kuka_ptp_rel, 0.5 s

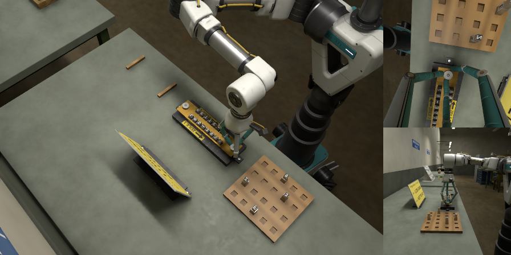R joints 104 29 -94 126 97 -86 107, 449 -2 53, 0 0 -100, 98 -19 0, 23, tips 0 -16 198, 25 3 200, -12 4 199. Torso joints 305. Base. Camera 878 383 1090, -29 -43 -85, -83 56 0

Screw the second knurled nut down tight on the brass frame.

PTP_REL {A1 0.03, A2 0.03, A3 0.01, A4 0.10, A5 0.00, A6 0.00, A7 0.07}
GRIP(40.1)
SET_thumb({thumb_x 0.0, thumb_y -9.3, thumb_z 1.4})
SET_index({index_x -0.9, index_y 7.1, index_z 0.1})
SET_middle({middle_x -12.2, middle_y 9.2, middle_z 0.8})
